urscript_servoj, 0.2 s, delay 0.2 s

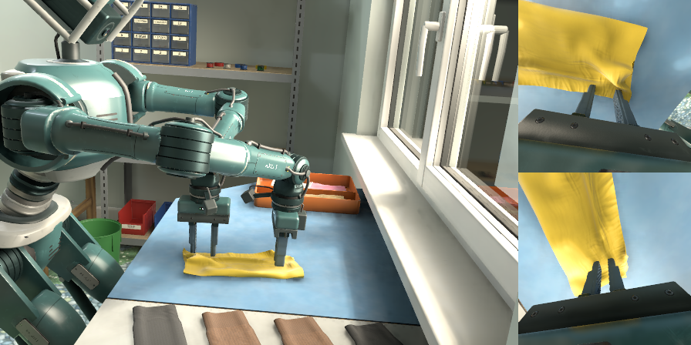R joints 90 19 -107 76 97 -75 -130, 515 -80 755, -5 1 -100, -10 100 2, 14. L joints 89 3 -104 99 86 -76 11, 344 -68 755, 1 0 -100, -100 -7 -1, 33. Torso joints 272. Base. Camera 511 -1102 1242, -5 96 -28, 100 7 6
servoj([1.5774, 0.3330, -1.8616, 1.3304, 1.6951, -1.3103, -2.2650]) # right
rq_move(223) # right
servoj([1.5454, 0.0461, -1.8144, 1.7336, 1.4987, -1.3306, 0.1956]) # left
rq_move(178) # left
set_torso([0.272])
set_base([0.000, 0.000, 0.0000])

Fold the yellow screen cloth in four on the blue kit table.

servoj([1.6075, 0.3472, -1.8407, 1.3486, 1.7103, -1.3456, -2.2634]) # right
rq_move(204) # right
servoj([1.5550, 0.0458, -1.8011, 1.7472, 1.5119, -1.3449, 0.2049]) # left
rq_move(177) # left
set_base([0.000, 0.000, 0.0001])
